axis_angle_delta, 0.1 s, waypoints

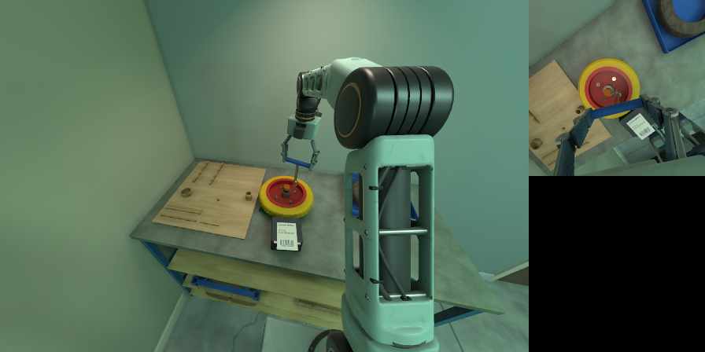R 582 128 1179, 1 0 -100, -31 -95 0, 98. Base. Camera 3 151 1593, 74 14 -65, 19 -98 0

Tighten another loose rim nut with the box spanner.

position: -1.9 0.3 -0.1; rotation: -0.01 0.02 1.00 24.6; gripper: 8.9
base: -0.1 0.0 0.0
